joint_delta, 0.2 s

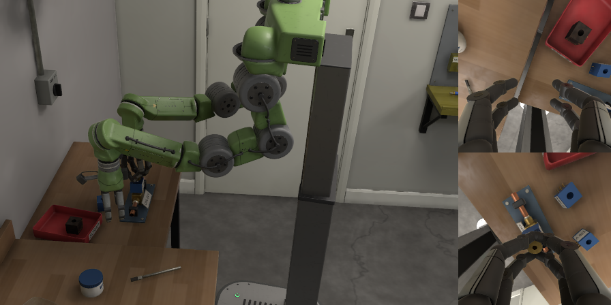R joints -37 5 61 35 135 127 -169, 472 102 113, 0 0 -100, 95 -32 0, 0, tips 19 -3 145, 18 4 145, -18 7 147, -18 -5 147. L joints 20 -20 78 54 121 147 -141, 460 335 151, 0 0 -100, 48 -88 0, 56, tips 18 36 146, 18 -36 147, -18 -36 146, -18 36 146. Torso joints 801. Base. Camera -89 1535 1164, 15 -83 -53, -98 -20 4

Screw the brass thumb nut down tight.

R500498497502503496503500t500504498i500494497m500490496r500511495 L500500500500500500500501t500501500i500500500m500500500r500501500 B500500500
